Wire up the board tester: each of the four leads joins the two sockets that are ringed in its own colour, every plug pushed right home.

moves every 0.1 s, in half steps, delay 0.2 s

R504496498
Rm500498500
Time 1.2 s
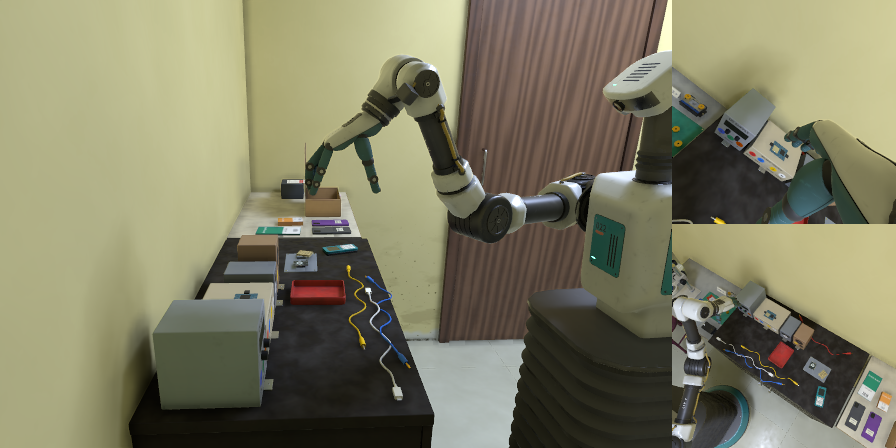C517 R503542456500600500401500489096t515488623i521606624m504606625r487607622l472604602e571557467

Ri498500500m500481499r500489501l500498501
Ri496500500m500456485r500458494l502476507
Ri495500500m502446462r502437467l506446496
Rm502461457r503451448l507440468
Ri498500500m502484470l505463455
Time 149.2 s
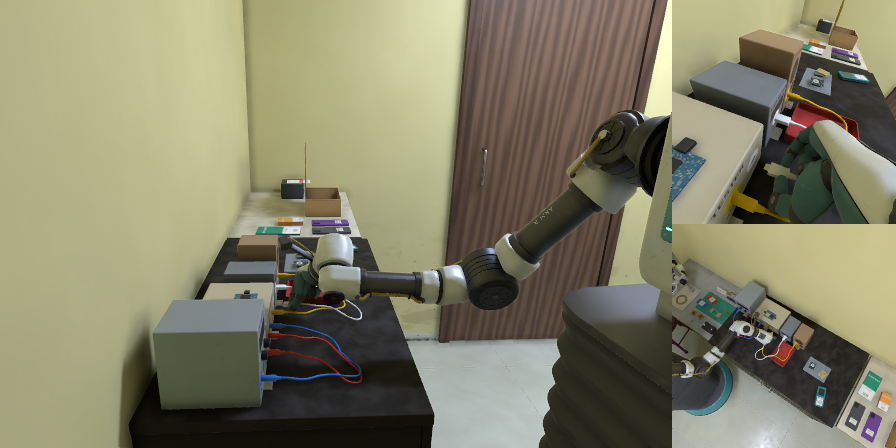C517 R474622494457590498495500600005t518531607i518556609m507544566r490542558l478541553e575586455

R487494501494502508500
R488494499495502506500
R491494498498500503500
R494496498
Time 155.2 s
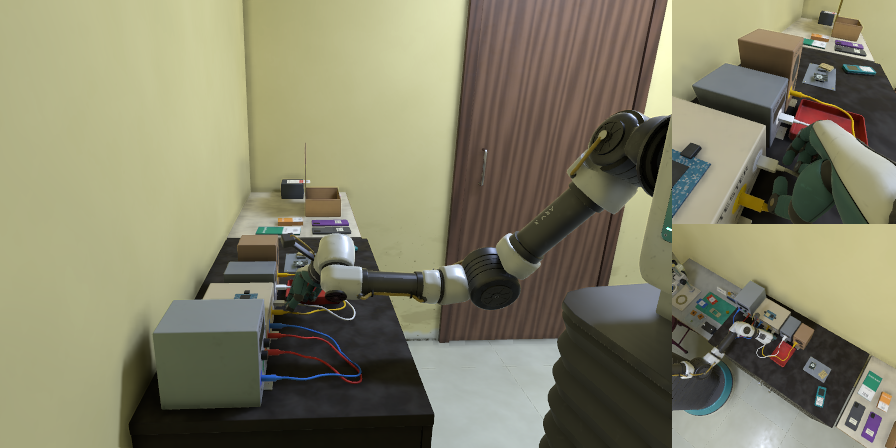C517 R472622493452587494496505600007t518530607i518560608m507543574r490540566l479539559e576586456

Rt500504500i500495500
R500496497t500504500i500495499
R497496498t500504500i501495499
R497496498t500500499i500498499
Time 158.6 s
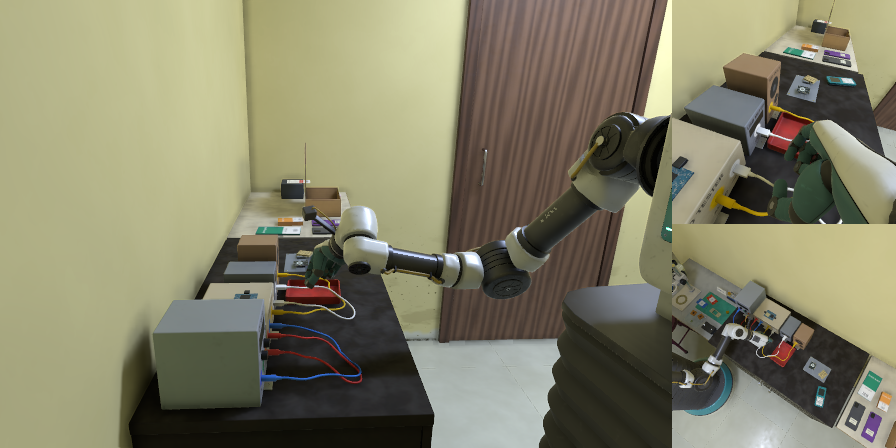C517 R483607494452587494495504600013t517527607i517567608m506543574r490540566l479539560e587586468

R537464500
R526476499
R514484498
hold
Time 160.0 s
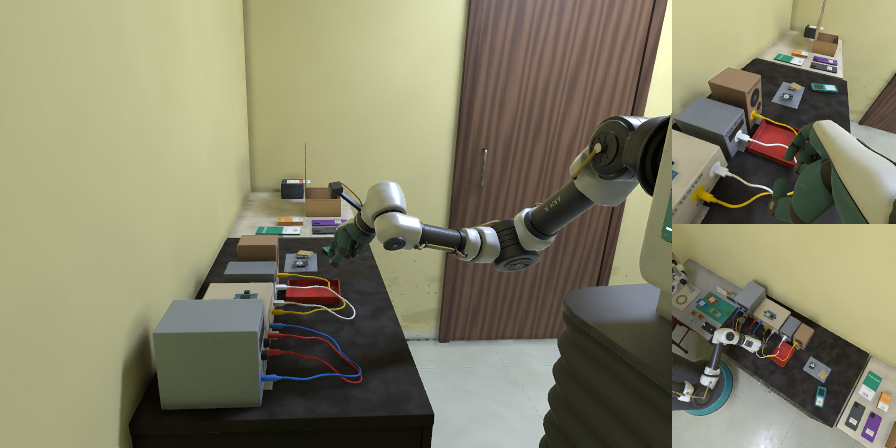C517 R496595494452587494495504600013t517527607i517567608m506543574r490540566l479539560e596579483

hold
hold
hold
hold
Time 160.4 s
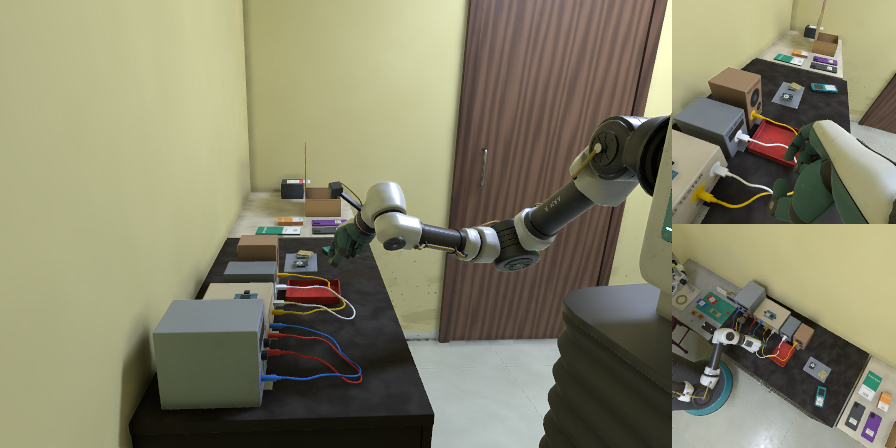C517 R496595494452587494495505600013t517527607i517567608m506543574r490540566l479539560e596579483

hold
hold
hold
hold
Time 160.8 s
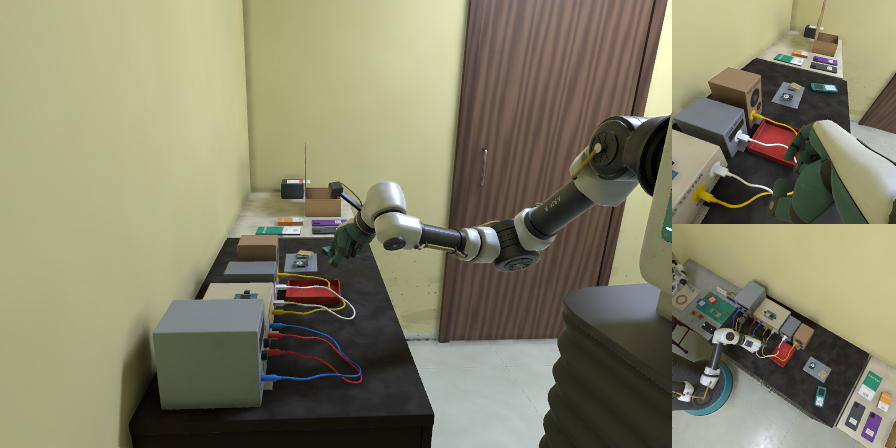C517 R496595494452587494495505600013t517527607i517567608m506543574r490540566l479539560e596579483

done
